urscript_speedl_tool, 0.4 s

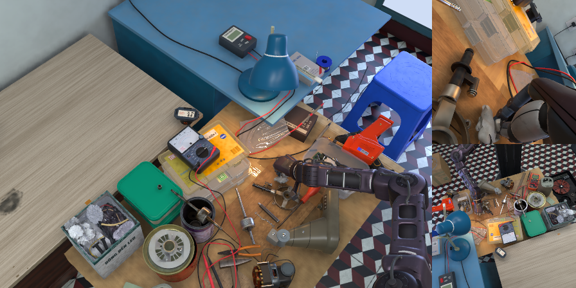R 264 1222 688, 13 97 21, -72 -5 69, 0, tips 11 37 104, 18 43 106, 3 44 106, -10 39 102, -23 40 92. Camera 1244, 3 84 55, 100 -4 0

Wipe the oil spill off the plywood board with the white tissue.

speedl(in_tool([-0.005, -0.028, 0.000, 0.00, 0.00, 0.00]), a=5)
rq_move(253)
set_thumb([0.000, 0.000, 0.000])
set_index([0.000, 0.000, 0.000])
set_middle([0.000, 0.000, 0.000])
set_ring([0.000, 0.000, 0.000])
set_little([0.000, 0.000, 0.000])
